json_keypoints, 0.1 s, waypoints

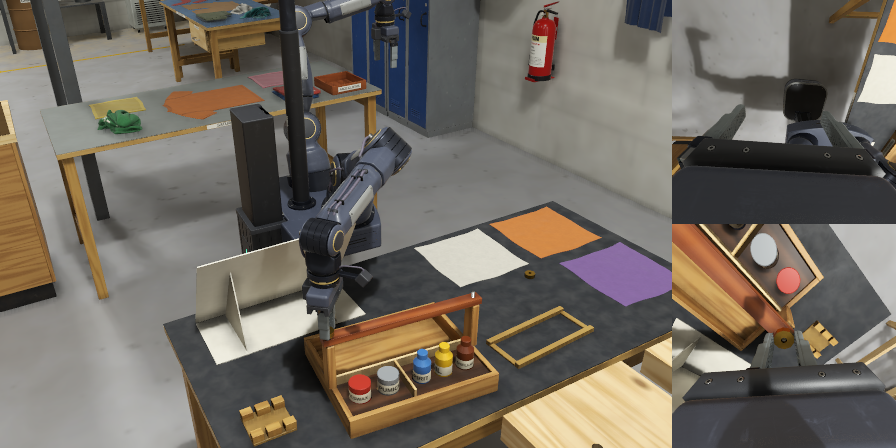R -228 -678 208, 0 -1 -100, -64 -77 0, 29. L 407 272 483, 0 0 -100, 0 -100 0, 110. Base. Camera -620 -1711 1060, 33 81 -48, 92 -40 -4
{"right": {"points": [-227.4, -677.3, 328.0, -211.9, -658.9, 207.8, -243.3, -696.9, 208.1]}, "left": {"points": [407.1, 271.6, 602.8, 406.9, 206.7, 482.7, 407.0, 336.7, 482.8]}, "base": [0.0, 0.0, 0.000]}

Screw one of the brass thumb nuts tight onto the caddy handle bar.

{"right": {"points": [-227.6, -677.1, 328.7, -210.6, -663.4, 208.7, -245.2, -691.6, 208.8]}, "left": {"points": [406.6, 271.4, 603.0, 406.5, 206.4, 483.0, 406.5, 336.4, 483.0]}, "base": [0.1, 0.0, 0.001]}
